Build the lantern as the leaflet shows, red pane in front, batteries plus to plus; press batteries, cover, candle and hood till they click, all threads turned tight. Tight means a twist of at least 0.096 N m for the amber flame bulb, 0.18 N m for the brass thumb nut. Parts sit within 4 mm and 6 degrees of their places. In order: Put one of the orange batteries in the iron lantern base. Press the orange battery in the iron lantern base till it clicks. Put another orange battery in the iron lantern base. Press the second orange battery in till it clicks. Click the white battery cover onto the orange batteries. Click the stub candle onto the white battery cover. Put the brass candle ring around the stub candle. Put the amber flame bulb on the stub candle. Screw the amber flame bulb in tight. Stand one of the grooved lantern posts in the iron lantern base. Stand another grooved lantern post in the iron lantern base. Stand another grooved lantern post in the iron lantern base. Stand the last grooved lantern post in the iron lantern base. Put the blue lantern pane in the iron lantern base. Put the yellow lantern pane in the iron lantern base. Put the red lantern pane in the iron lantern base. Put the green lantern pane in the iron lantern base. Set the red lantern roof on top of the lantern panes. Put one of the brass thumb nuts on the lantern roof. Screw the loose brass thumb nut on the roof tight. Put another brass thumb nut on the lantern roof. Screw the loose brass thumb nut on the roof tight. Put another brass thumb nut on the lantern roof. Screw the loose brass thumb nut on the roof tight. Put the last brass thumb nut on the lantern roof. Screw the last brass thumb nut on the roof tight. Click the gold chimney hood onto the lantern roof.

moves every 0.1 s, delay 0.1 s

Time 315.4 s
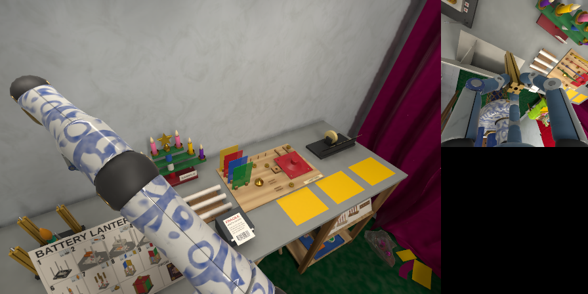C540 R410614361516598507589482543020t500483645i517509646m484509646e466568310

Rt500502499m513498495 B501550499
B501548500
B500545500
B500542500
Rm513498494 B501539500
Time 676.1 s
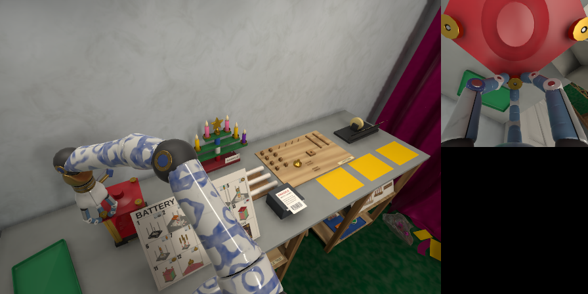C540 R399663354499600500567500426023t500481647i518511647m484509647e476581334

Rt500502499i498499499m501500500
R500501500t500507498i492496497m504497497
Rt500510497i488493495m509495495
Rm509494495
Rt500509496i489493495
Rm509494495
hold
Rt500509496i488493494m510494495
hold
hold
Rt500510496i487493494m510494494
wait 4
R500500499
hold
hold
R500500499500513500500t500515493i481489490m516490491
R500500500500528500500t500518491i478487487m519488488
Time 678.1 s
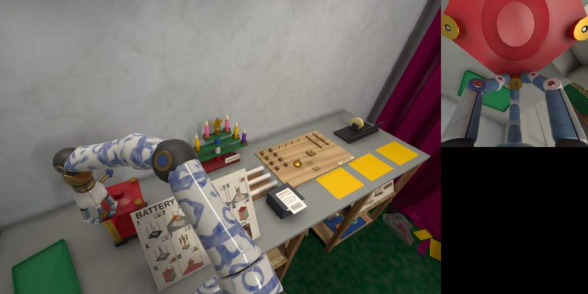C540 R399663354499600500567500426019t500483647i517510647m486508646e476581334

R500500500500542499500i477488487
R500500500500552499500
R500500500500557500500
R500500500500558500500
R500500500500557500500i479486487m520491488
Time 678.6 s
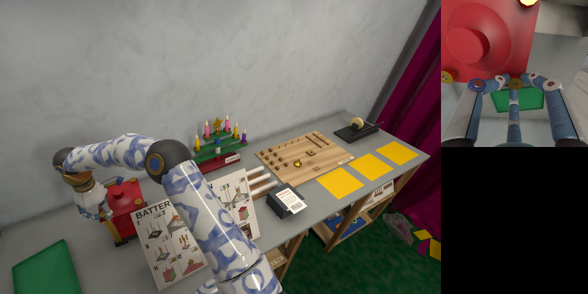C540 R399663354500600500495500400018t500483647i516511646m486506646e474578330

R501500500500557500500
R501500499500557500500
R501500499500557500500e496495493
R501500499500557500500
R501500499500557500500i480485487m521492488
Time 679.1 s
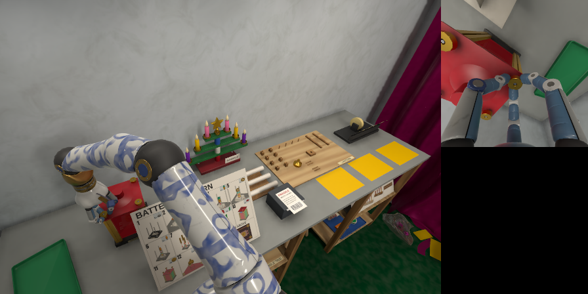C540 R399663355499600500410499456018t500483647i516510646m486506646e472575326

R501500499500557500500
R501500498500557500500
R500500498500557500500
R500500498500557500500
R500500498500557500500
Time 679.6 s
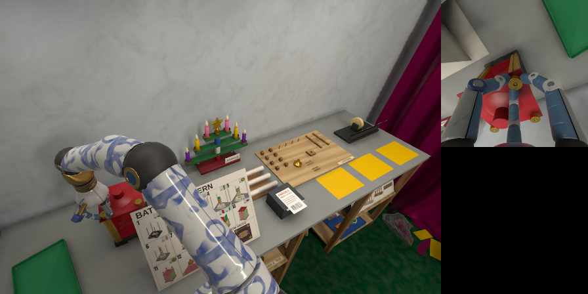C540 R400663354499600500417499556018t500483647i516510646m486507646e468572320

R500500498500556499500i481484487m522492487
R500500498500550499500
R500500499500542500500
R500500499500533500500
R499500499500527500500
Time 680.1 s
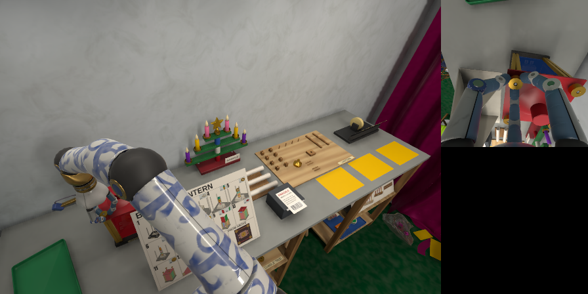C540 R400663354500600499498501600018t500483647i517509647m487508646e465571315

R499500499500525500500i478487487m520489488
R499500499500524500500
R499500499500524500500i476491487m518486487
R500500500501524500500i475492487m518484487
R500500500501524500500
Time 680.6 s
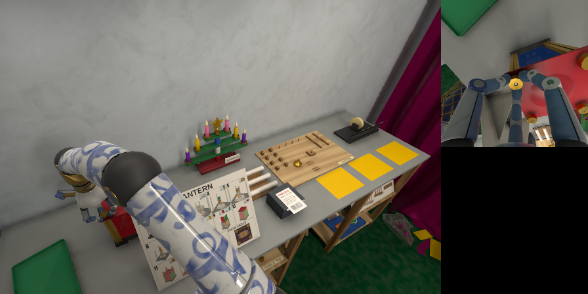C540 R400663354499600499544501590018t500485646i519505646m489512646e463571312

R500500500500524499500i475493487m517483487
R500500500500524499500
R500500500500523500500i474494487m517483487
R500500499500524500500
R500500500500524500500i474495487m517482487
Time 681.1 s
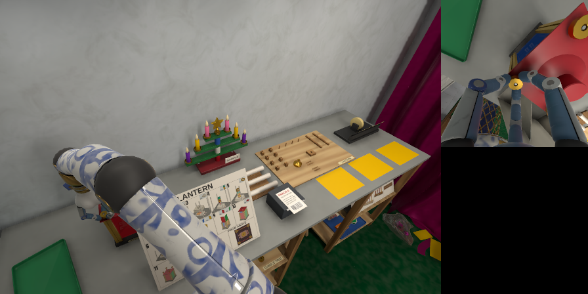C540 R399663354500600500579501562018t500485646i518506646m488511646e461571310

R500500500500524500500
R501500500500524500500t501515492i473496487m516481487
R501500499500524500500e499498498
R500500499500524500500t501515492i472498487m516480487
R500500499500518500500
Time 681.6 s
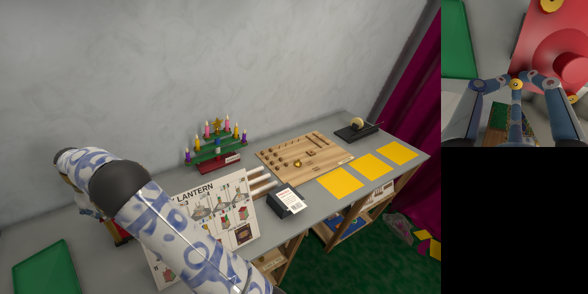C540 R399663354499600499597501522018t500484646i519506646m488511646e460571308

R500500499500512499500t501516492i471499486m514478486
R500500500500509500500t501516491i476493487m514478486
R500500499500508500500t501517491i480489488
R500500499500508500500t501517491i482488489
R499500499500508500500
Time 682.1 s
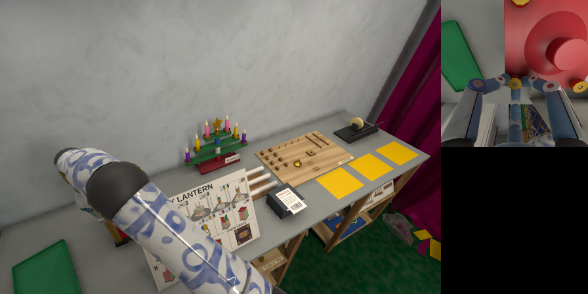C540 R399663354499600499600501498018t500483646i512514646m488510646e459572307

R499500499500508500500
R499500499500508500500t501517491i482488489m515479486
R499500499500509500500
R499500499500509500500
R499500500500508500500i482487488m514478486
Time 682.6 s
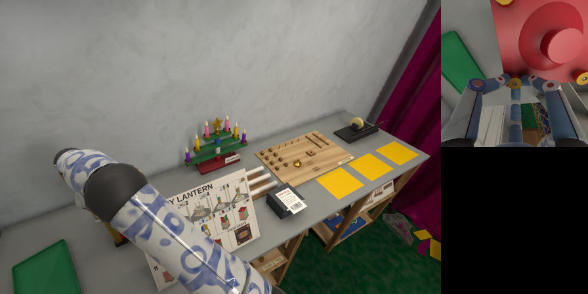C540 R399663354499600500599501484017t500483647i513512646m488510646e459572306

R499500500500507500500
R499500500500505500500
hold
Ri483488489m513478487
hold
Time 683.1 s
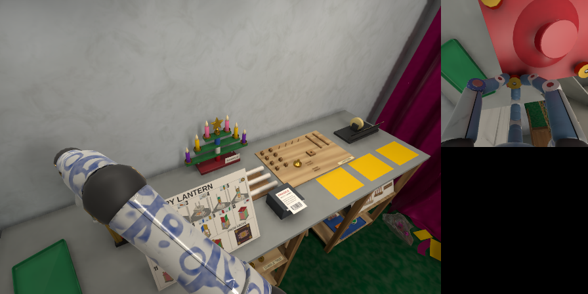C540 R399663354499600500596501474017t500482647i514511646m488509646e458572305

R500501500
hold
hold
Rt501519491i484488490m512477487
R500501500
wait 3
Rt501519491i485489491m512480488
Rt500509496i493494496m507492495
Rt500499500i500500501m500499500
Ri501500500m499500500
Rt500498500i501501500m498500500
Rt500498499i501501499m498500499
Rt500497500i503501500m497500500
Rt500496500i505502500m492502500
Ri504501500
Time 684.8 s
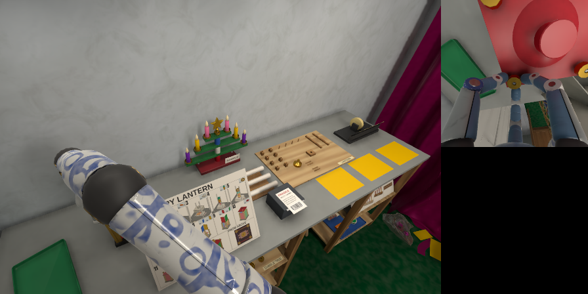C540 R399663354499600500596501474024t500478647i517512646m486511646e458572305

Ri503500500m495501501
hold
R501493501t500500499
R503481502500499500500t500501500m501499500
R514472508500495500500t500502499i499499499m502498499
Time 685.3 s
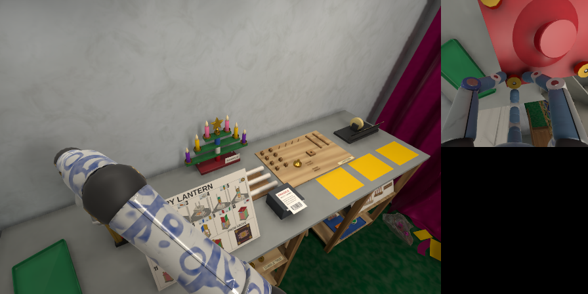C540 R400662354499600499596501473033t500475647i521512647m479512647e459571305

R528469514500490500500t500508497i491494496m510494495
R536468519500488500500t500502500i498499500m502499500
R538468520500487499500t500505499i494496498m507496498
R539470520500487499500t500511496i487492493m514492493
R540472521500487499500t500501500i498499500m502499500
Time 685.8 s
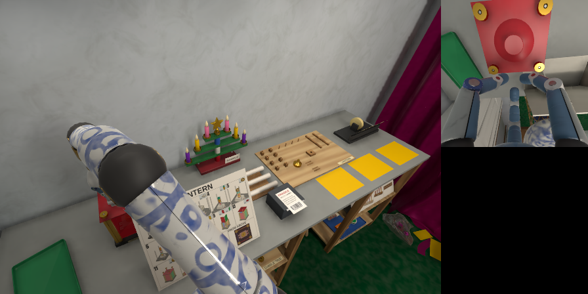C540 R413645361499600500600501490022t500480646i516509645m484509645e469560306

R543479522499488499500t500495502i506503503m493504503
R546488523499489499500
R547497524500490500500i506504503
R547505524500492500500
R547510524500493499500
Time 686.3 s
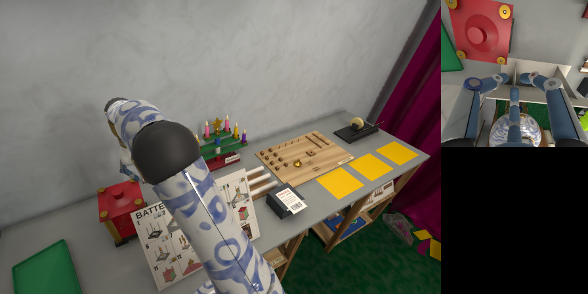C540 R437636374499600500599501512025t500479646i518510646m483510646e482553309

R547512524500493499500
R547513524500492500500
R547513523500493500500
R546512524500493500500
R546512523500493500500
